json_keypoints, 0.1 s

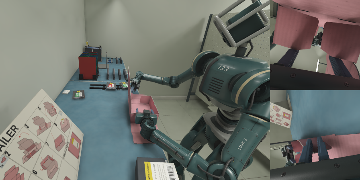R 518 -330 52, 33 81 -49, 4 -53 -84, 14. L 423 -51 83, 0 -99 -15, 100 0 0, 76. Base. Camera 520 659 532, -4 -91 -41, -100 0 9
{"right": {"points": [478.9, -426.7, 111.4, 517.5, -321.0, 66.4, 518.8, -339.0, 37.9]}, "left": {"points": [422.7, 68.2, 100.1, 470.9, -50.4, 82.8, 375.3, -50.7, 82.6]}, "base": [0.0, 0.0, 0.000]}

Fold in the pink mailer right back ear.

{"right": {"points": [437.5, -398.5, 114.5, 475.8, -292.6, 69.8, 477.2, -310.5, 41.2]}, "left": {"points": [422.6, 69.4, 93.1, 471.2, -48.9, 73.9, 375.1, -49.4, 74.6]}, "base": [0.1, 0.0, 0.000]}
